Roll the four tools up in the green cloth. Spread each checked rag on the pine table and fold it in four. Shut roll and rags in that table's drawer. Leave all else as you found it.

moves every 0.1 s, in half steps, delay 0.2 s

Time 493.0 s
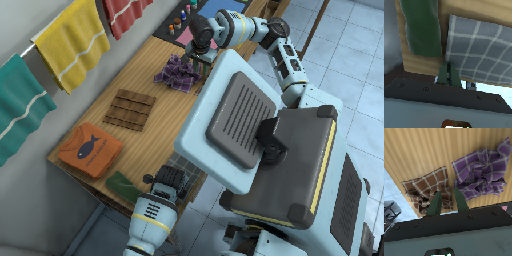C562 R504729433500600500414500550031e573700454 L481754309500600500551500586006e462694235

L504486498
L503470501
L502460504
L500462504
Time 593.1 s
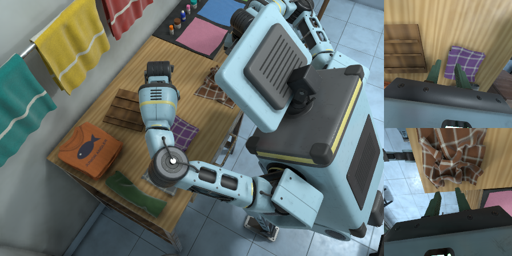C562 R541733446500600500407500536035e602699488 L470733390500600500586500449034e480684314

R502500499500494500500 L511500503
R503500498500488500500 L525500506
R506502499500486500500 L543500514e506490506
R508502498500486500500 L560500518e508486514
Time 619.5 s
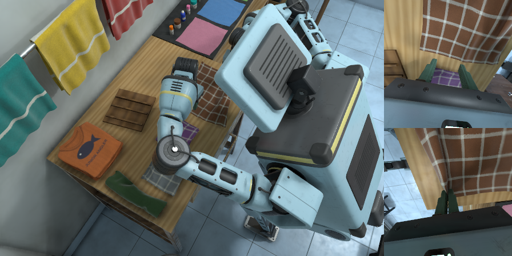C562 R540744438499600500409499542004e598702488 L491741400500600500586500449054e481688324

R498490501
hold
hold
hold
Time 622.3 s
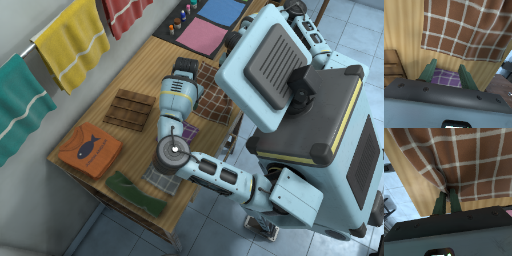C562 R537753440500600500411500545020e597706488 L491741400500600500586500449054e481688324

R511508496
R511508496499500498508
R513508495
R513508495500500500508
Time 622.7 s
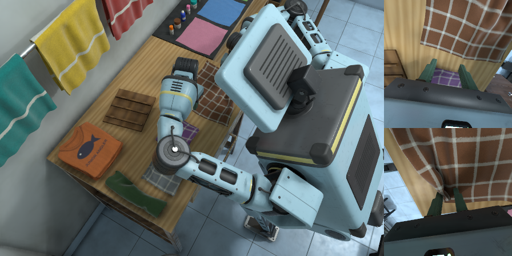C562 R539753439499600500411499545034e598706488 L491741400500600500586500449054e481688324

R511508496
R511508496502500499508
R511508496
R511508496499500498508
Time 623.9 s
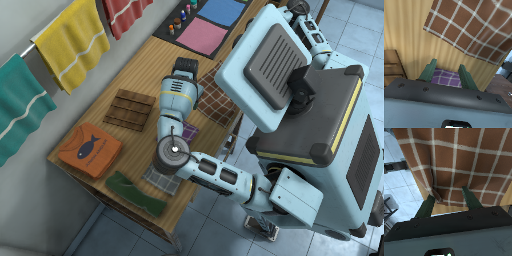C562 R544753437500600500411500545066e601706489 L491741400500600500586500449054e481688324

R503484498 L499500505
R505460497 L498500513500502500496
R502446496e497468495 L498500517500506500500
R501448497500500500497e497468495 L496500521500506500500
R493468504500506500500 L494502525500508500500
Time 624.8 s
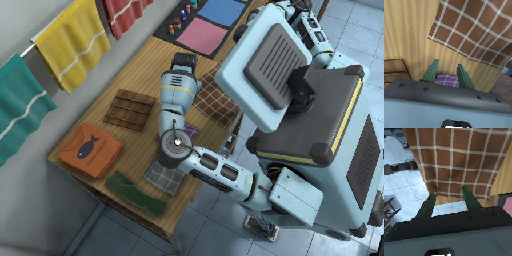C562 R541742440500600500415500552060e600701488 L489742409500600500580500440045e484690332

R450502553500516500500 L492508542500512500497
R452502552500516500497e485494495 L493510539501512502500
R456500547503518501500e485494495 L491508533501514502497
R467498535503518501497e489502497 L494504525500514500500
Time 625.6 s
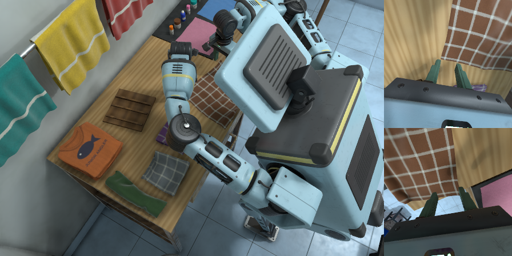C562 R526742457500600500428500570048e595701487 L486744421500600500568500426036e489693345

hold
R500500500500500500497
hold
R500500500500500500497
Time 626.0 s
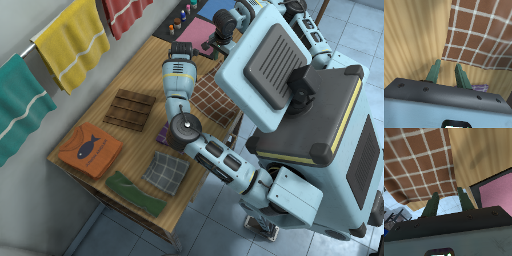C562 R526742457500600500429500570042e595701487 L486744421500600500567500426036e489693344

R501508502 L500508500
R501522506500498500497 L500518500500502500497
R502536511500496500500 L500532500
R504546514500494500497 L502542499
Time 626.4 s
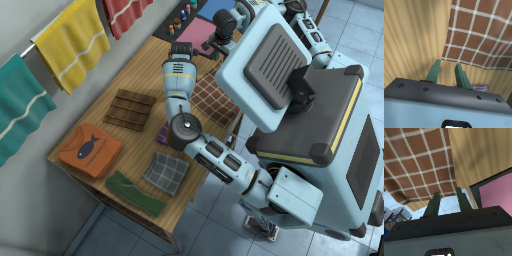C562 R526744457500600500428500570036e596702487 L486746421500600500567500426032e489694344

R504544514501494502500 L502542499
R503536512501496502500 L502532499500502500500
R502522508 L502518499
R501508502500498500497
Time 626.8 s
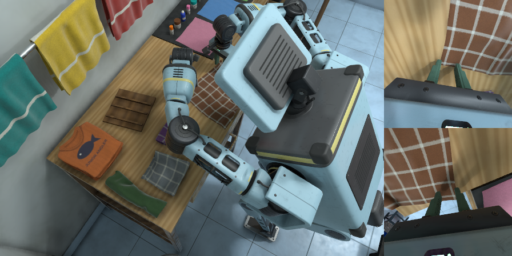C562 R527753460499600501426499567033e598707488 L487754421500600500566500425033e488698344

L500506500500500500497
L500506500500500500490
hold
L499506503500500500509
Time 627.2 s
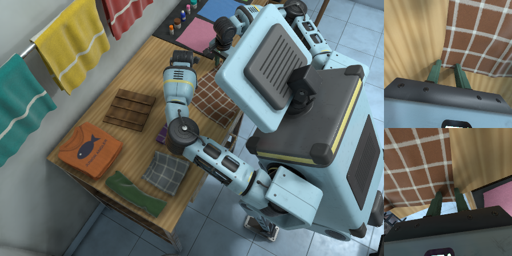C562 R527753460499600501425499566030e598707488 L487754421500600500566500425023e488698344

hold
R501506502500500500503
hold
R499506503500500500497
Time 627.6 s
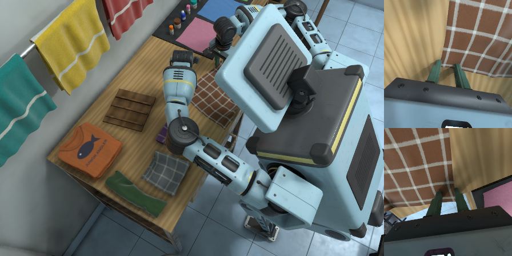C562 R527753460499600501425499566031e598707488 L487754421500600500566500425032e488699344

L500506500500500500497
R502506499500500500497 L503506498
R506506494 L506506494500500500497
R508506493501500497497 L508506493e497492490
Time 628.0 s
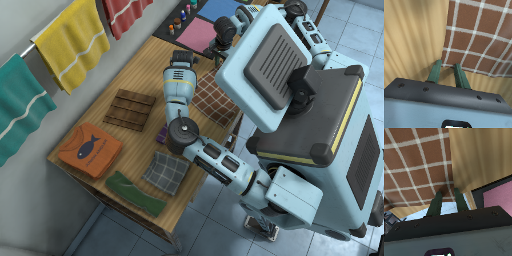C562 R527753460499600500425499566027e598707488 L487754421500600500566500425028e488699344

R509506492 L508506493500500500497
R509506492500500500497 L507506491
R509506492e511494503 L508506490500500500497
R508506493499500498497
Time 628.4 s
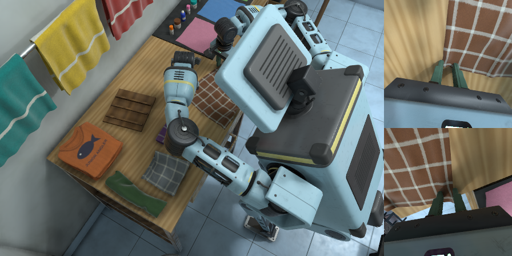C562 R528753459499600501425499566021e599707489 L488754420500600501566501425022e487697342

L502504496500500500497
R502504499499500498497
L500504500500500500497
R500504500500500500497
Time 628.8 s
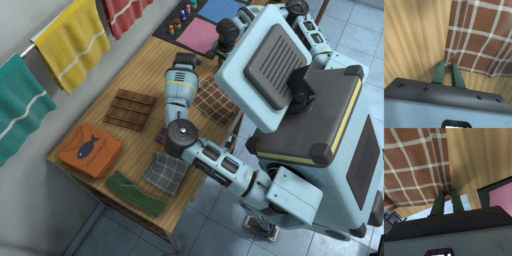C562 R529753458499600501425499566015e600706489 L489754418500600501566501425016e486697341

L500502500500500500497
R501504502500500500497
L498504501498500501497
R500504500499500498497
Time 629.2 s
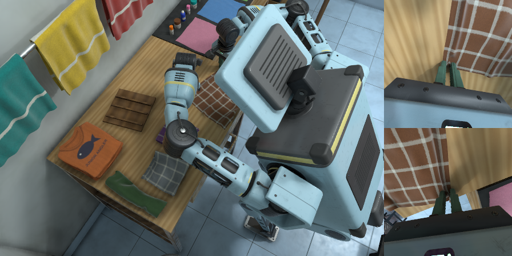C562 R529753458499600501425499566010e600706489 L489754418500600501566501425011e486697341

L500502500500500500497
R500504500500500500497
hold
hold
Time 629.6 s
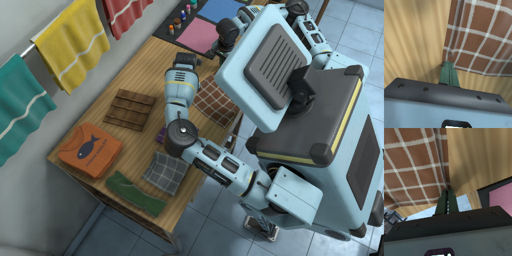C562 R529753458499600500425499566002e600706489 L489754418500600501566501425000e486697341

L500492500
L503480501497500499515
R501504502500502500507 L503476501
L501480502500500500522
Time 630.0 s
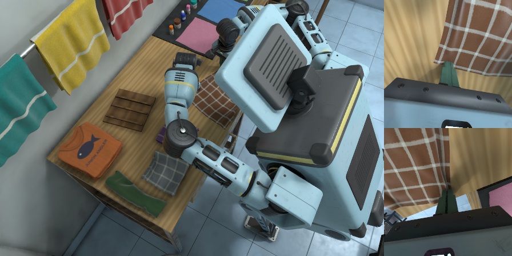C562 R529753458499600500425499566002e600706489 L489752418500600500566500425008e487696341

L499484503
R500504500501500497500 L500486500500500500515
L500490500
L500494500
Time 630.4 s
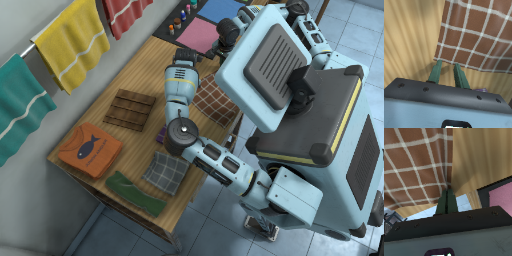C562 R529753458499600501425499567003e600706489 L490748419500600500566500425044e487694342

hold
hold
hold
L498508504500504500497
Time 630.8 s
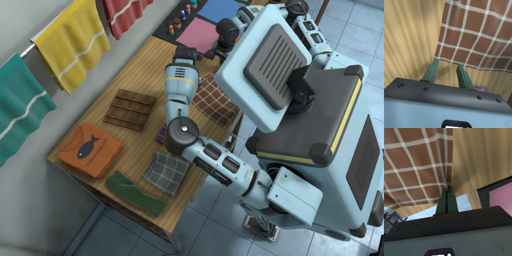C562 R529753458499600501425499567003e599706489 L490748419500600500566500425044e487694342

L497516506500508500500
L496524509500508500500
L496528509500506500497
L496526509500506500500
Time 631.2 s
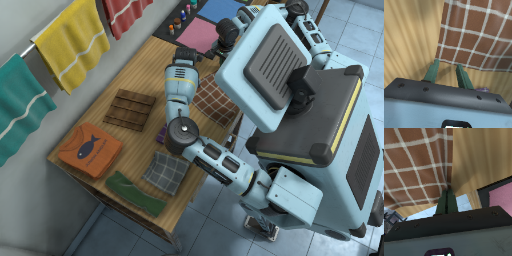C562 R529753458499600501425499567003e599706489 L489751420500600500562500422038e487696343

L498520508500508500500
L499512505
hold
hold
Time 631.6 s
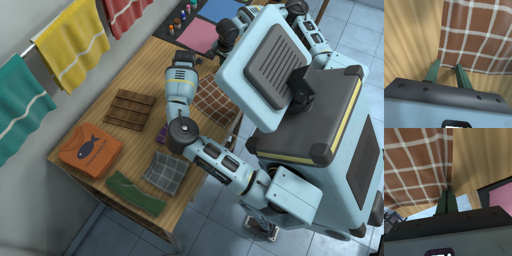C562 R529753458499600501425499567003e599706489 L489754421500600500559500419038e488698344

L501506497500500500497
L503506494
L505506492500500500497
R500504500500500500500 L507506491
L507506491500500500497
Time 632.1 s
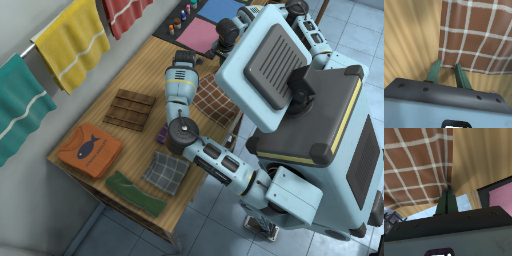C562 R529753458499600501425499567003e599706489 L489754420500600500559500419032e487698343

L507506491e496494489
L507506491500500500497
L506506490
L503504494499500498497
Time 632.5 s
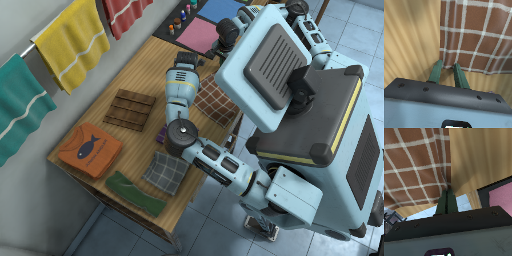C562 R529753458499600501425499566003e599706489 L491754419500600500559500419026e487697342

hold
L500504500500498500497
hold
L499502498500500500497
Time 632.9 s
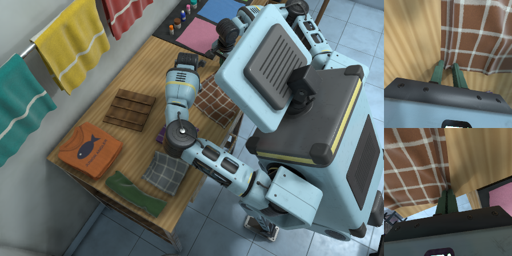C562 R529753458499600501425499566003e599706489 L491754418500600500559500419020e486697341

hold
L500502500500500500497
hold
L500502500500500500497
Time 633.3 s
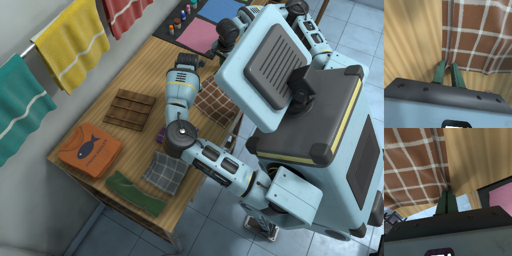C562 R529753458499600501425499566003e599706489 L491754418500600500559500419014e486697341

hold
L498502501500500500497
hold
L500500500500500500497
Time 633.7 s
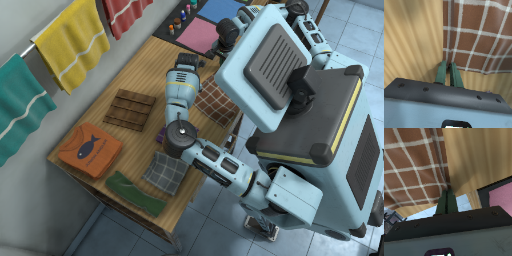C562 R529753458499600501425499566003e599706489 L491754418500600500559500419006e486697341

hold
hold
hold
R500490500 L499486498500496500500
R497474499 L498470497500490500500
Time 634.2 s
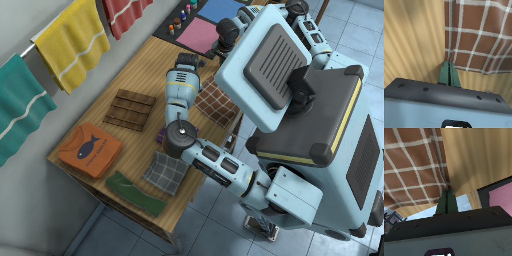C562 R529753458499600501425499566003e599706489 L491754418500600500559500419002e486697341

R494450497500498500500 L499452494500488500500
R492434495 L499438494500490500500
R490428494499498498500 L498430492498490501500e510456494
R488430495 L497430490498490501500
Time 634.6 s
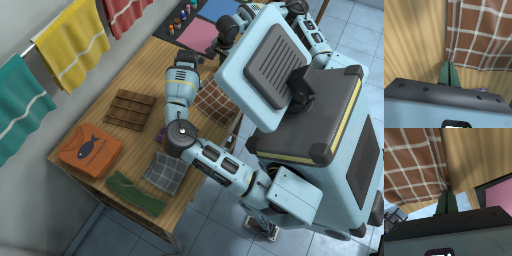C562 R528743458499600501425499566003e598702488 L491744417500600501565500424002e487693340

R486436496502496503500 L495436491502490503500
R484440496505496509500 L492442491506490506500
R481440495508494509500 L490440492507490508500
R479440496508494509500e487464487 L488440488505492509500
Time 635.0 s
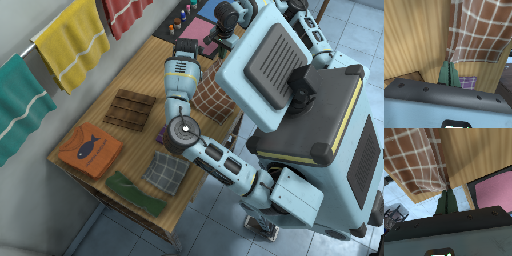C562 R525729457497600502423497564003e594696486 L490730415497600502571503429002e488684337

R476442495505494509500 L487442489506492510500
R476444495505496509500 L486442488506490510500e508464479
R475444496506496510500 L486444488505490509500e510464482
R471444498506494510500 L486444488507492508500
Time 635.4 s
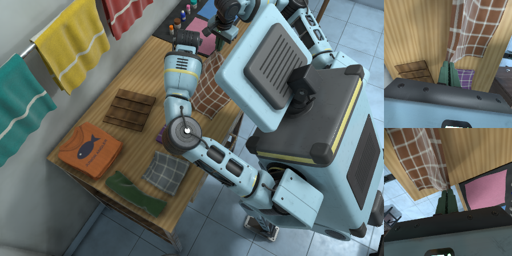C562 R521717456491599505421490561003e591689482 L488718413491599506574511434002e489677333

R469448499508494509500 L485446490508492509500
R469452502508494509500 L484450493506490510500
R465450507506494510500 L478450499507492508500
R459448513506496510500 L471448506507494508500
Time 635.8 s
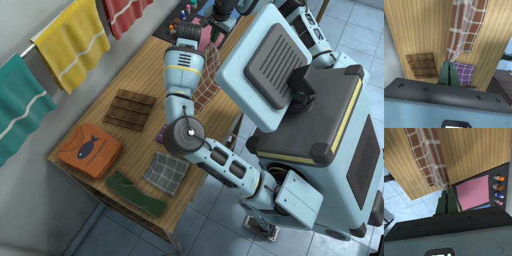C562 R514704455483598511420480556003e587683479 L484705410483598510578520441002e491671330

R448448519508496509500 L459448513508492509500
R443450522508496509500e470468464 L451450519508492509500e523480519
R443454525508496509500 L446454523508494509500e526484524
R448458522508496509500 L449458520508494509500
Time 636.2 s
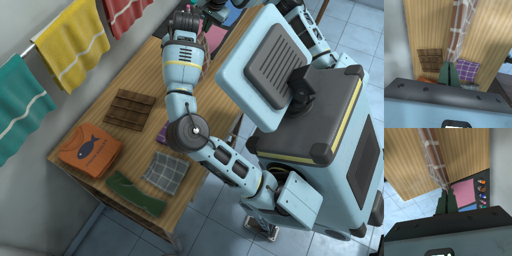C562 R505694459477596514419473553003e580677472 L477695412477596514580527446002e495667333

R457470518509496511500 L459470517508494509500
R470480513509496511500 L473480513508494509500
R486490508 L486490508504496507500
L497496502
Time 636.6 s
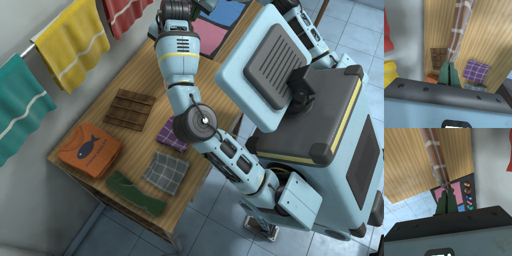C562 R494686463470593518420464548003e576674467 L467687416470594518580535451002e499666337

hold
hold
hold
hold
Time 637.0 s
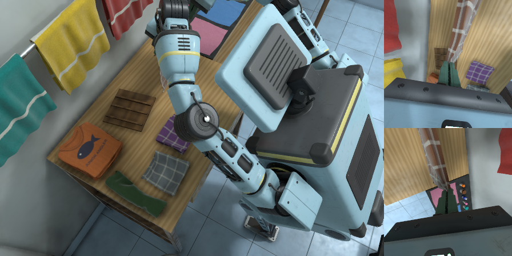C562 R493685463468593520420462547003e575674467 L466686416468593519580537452002e499666337

hold
hold
hold
hold
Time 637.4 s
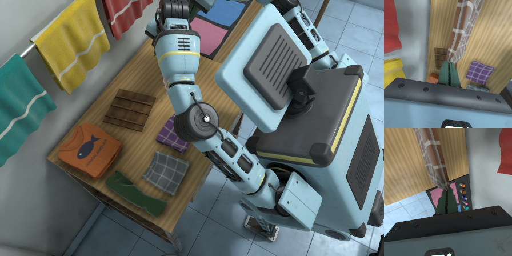C562 R493685463468593519420462547003e576674467 L466686417468593519580537452002e499666337

hold
hold
hold
hold
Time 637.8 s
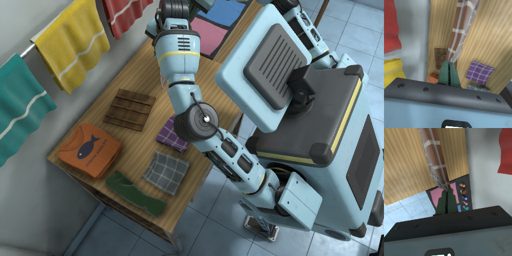C562 R493685463468593519420462547003e575674467 L466686417468593519580537452002e499666337

hold
hold
hold
hold
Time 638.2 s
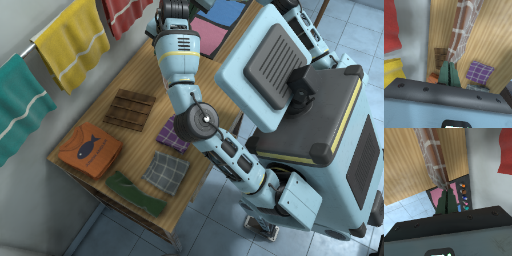C562 R493685463468593519420462547003e576674467 L466686416468593519580537452002e499666337

hold
R497524502 L493524504
R494546506 L487546505
R495554508 L488552503
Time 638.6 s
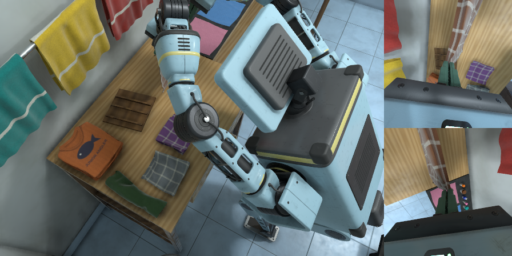C562 R493685463468593520420462547003e576675467 L466686417468593519580537452002e498667337

R499546503 L496546500
R509538495e514516520 L506538494e483508480
R516532491e518514519 L514532489
R524530486e521514520 L526530485
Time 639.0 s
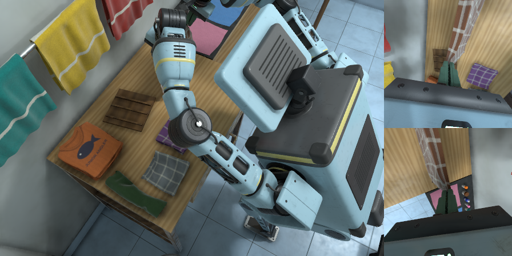C562 R493697464468593520420462547003e577680472 L464698417468593519580537452002e493671334

R531532482e525516523 L531534482e478516471
R539538479498500497500e528518523 L536538479499500498500e473526474
R541544476495500496500e525520523 L540544474497500495500e477524476
R547552473496500493500e528522523 L546550471496500493500e480518474
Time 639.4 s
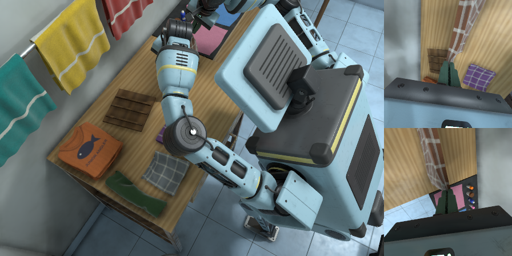C562 R499703461468593520420462547003e583684477 L470705414468593519580537452002e489674328

R552556470496500493500 L552556470496500493500e482516473
R557558467496500493500 L557558467496500493500
R560560467496500493500 L559562466496498493500
R560560467496500493500 L559560466496500493500
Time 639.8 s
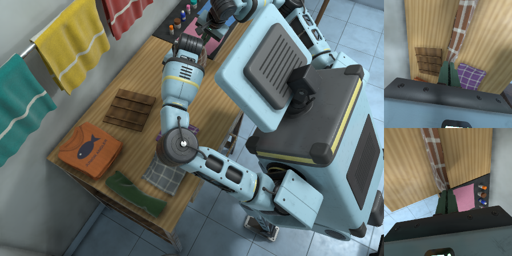C562 R511717453472595517419467548003e589689482 L482718406472595516581532451002e485678322

R560560464496500493500 L559562466496500493500
R560562464496500493500 L558562464496500493500e492512486
R560560464496500493500e524518514 L559562463496500493500e492516491
R559558466496500493500e522516510 L558558464496500493500e492518495
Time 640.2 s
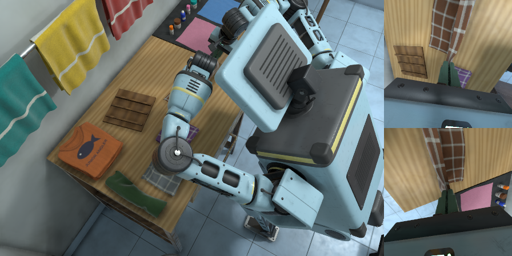C562 R524730446476596514417472549003e595695486 L495732399477596514583527451002e482682319

R555554468496500493500e517516509 L555554468496500493500
R548548472 L548548472
R543540475498500497500 L543542475498500497500
R536534479498500497500 L536534479498500497500
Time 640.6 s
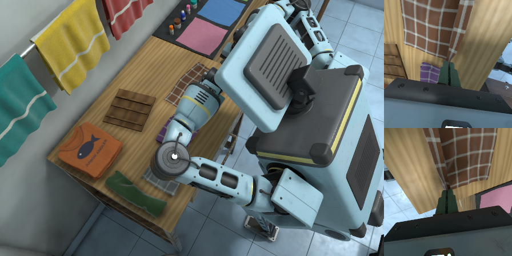C562 R535741439480597512416477550003e599699488 L506742392480597512584523450002e480685318

R531530482 L529530483
R526526485 L524526486
R522522490501500502500 L521522488501500502500
R517518493502500503500 L516516491502500503500
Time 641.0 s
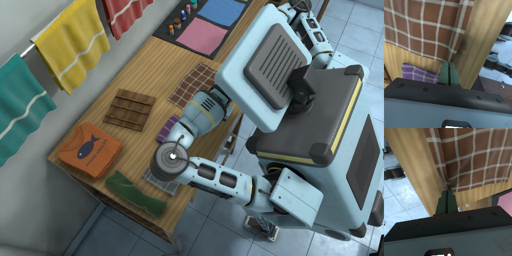C562 R543749434481598511416478550003e601702489 L514750387482598511584521450002e480688319

R510512494502498503500 L512514493502500503500
R505508497
R502504499 L501502497
hold
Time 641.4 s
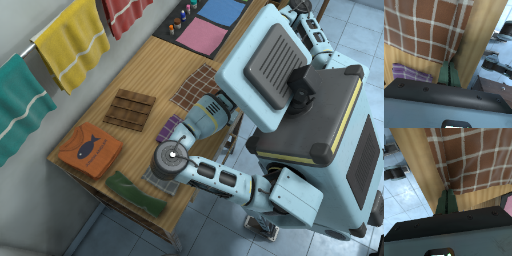C562 R546752433479597512416476549003e602704489 L517753386480597513583524450002e480689320

hold
R505500497499500498512 L505502497499500498512
R509502495498502497523 L509502495498500497524
R510502494 L512502493498500497500
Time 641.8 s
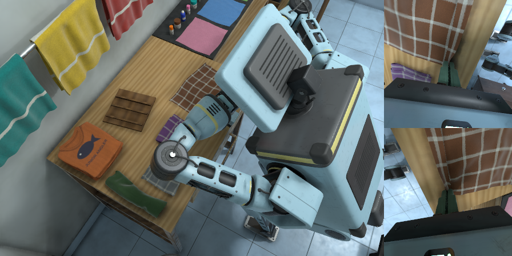C562 R546752433480597512416477549009e602704489 L517753385480597512583523450005e480689320

R512502493497500495504 L512500493497500495500
R512496493495498491500 L510496494493500492500
R507488496493500488500 L505486497493500488500
R503478498492500486500 L503478498492500486500
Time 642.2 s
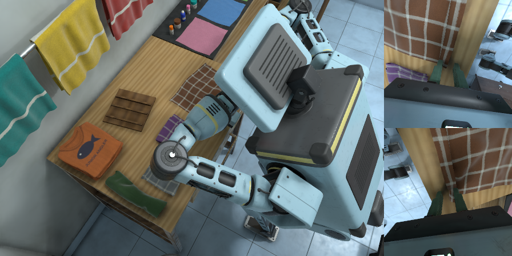C562 R549752431484598509415482550027e602704489 L520753384485598509585517450026e480689320

R500474500492500486497 L500474500492500486496e500492493
R489472509493500488500 L490472506493500488500e500492493
R478474518494500490497 L478474513494500490500e499498494
R471480522494500490500 L473480518494500490500
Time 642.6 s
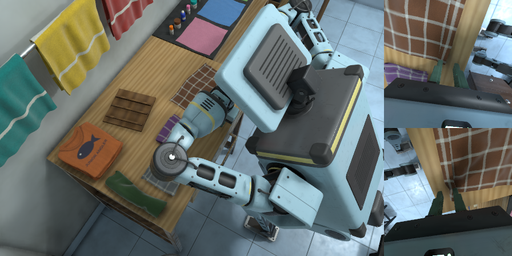C562 R548747432493600504414492551024e601701489 L519747384494600504586507449026e479689318

R471486522494500490497 L473484518495500491500
R482492513 L484490512
R495496503499500498497 L495498503499500498496
hold
